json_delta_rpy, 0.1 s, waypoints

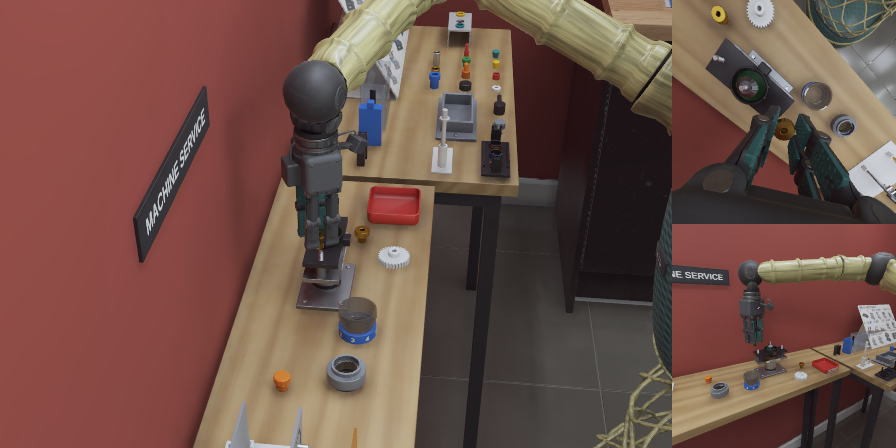R 724 40 166, 0 -1 -100, -40 92 -1, 23. Camera 586 1256 1002, 7 -83 -56, -100 -8 -1

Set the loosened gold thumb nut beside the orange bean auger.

{"arm": {"position": {"x": 7.5, "y": 30.3, "z": -20.0}, "rotation": {"roll": 0.3, "pitch": -0.4, "yaw": -33.8}, "grip": 0.12}}
